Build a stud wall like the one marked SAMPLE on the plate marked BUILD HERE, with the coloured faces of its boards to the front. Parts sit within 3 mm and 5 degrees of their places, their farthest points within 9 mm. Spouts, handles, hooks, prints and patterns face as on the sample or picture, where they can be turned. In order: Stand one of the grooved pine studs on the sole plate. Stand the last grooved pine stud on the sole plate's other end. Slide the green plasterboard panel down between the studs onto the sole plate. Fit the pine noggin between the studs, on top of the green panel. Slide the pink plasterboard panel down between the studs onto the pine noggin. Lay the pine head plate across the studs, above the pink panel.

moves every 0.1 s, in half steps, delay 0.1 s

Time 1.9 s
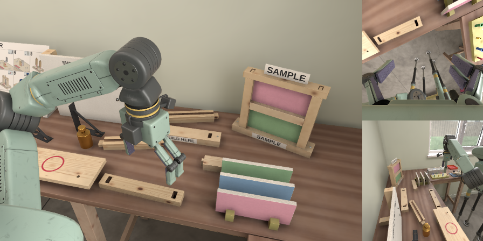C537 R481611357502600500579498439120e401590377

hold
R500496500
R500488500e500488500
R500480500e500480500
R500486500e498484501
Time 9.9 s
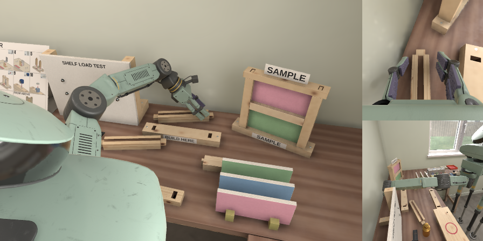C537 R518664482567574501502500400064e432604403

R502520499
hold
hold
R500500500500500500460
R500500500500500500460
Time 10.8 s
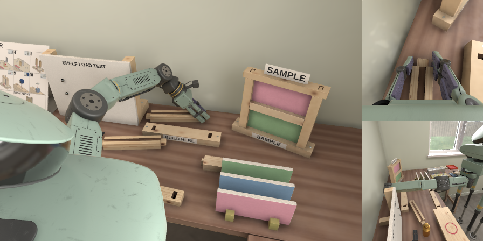C537 R518668482567574501502500400043e432607404

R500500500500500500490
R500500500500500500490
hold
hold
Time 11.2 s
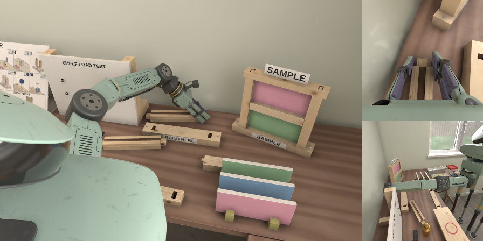C537 R518668482567574501502500400042e432607404

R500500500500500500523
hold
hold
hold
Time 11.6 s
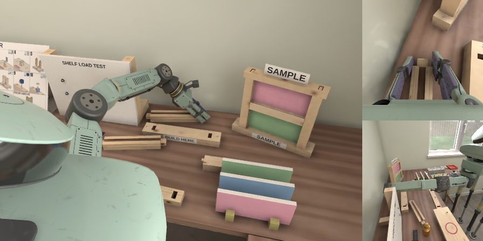C537 R518668482567574502502500400046e432607404

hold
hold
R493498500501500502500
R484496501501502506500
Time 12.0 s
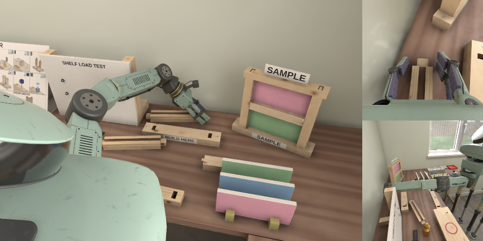C537 R518668482567574501502500400065e432607404

R471496502500504512500
R459500502499506517500e504496500
R456502501500508519500e502500499
R461504501501506516500
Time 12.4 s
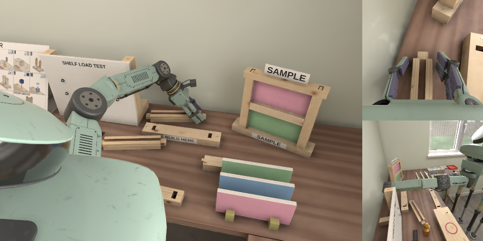C537 R512667482561579500500500400066e432606403

R477504500499504510500
hold
hold
R500500500
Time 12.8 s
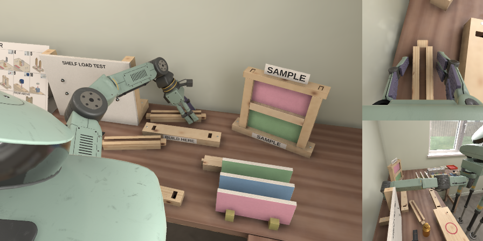C537 R507668482555584498497500400065e433606403

R500500500500500500460
R500500500500500500460
R500500500500500500460
R500500500500500500460
